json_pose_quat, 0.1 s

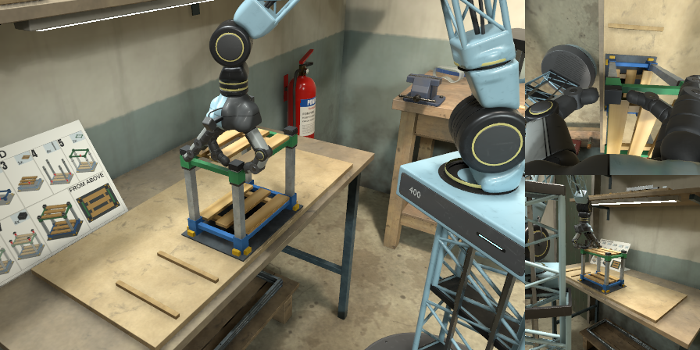R 523 -257 259, 1 0 -100, 53 -85 1, 43, tips 0 -34 157, 30 120 161, 0 32 159, -30 126 156. Base. Camera 831 584 718, -36 -81 -47, -91 41 -2
{"arm": {"position": [0.523, -0.257, 0.259], "rotation": [0.003, 0.961, 0.276, 0.005], "gripper": 0.043, "thumb": [0.000, -0.034, 0.157], "index": [0.030, 0.120, 0.161], "middle": [0.000, 0.032, 0.159], "ring": [-0.030, 0.126, 0.156]}, "base": [0.000, 0.000, 0.000]}

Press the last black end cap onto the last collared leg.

{"arm": {"gripper": 0.049, "thumb": [0.000, -0.038, 0.158], "index": [0.030, 0.125, 0.157], "middle": [0.000, 0.035, 0.160], "ring": [-0.030, 0.125, 0.156]}}
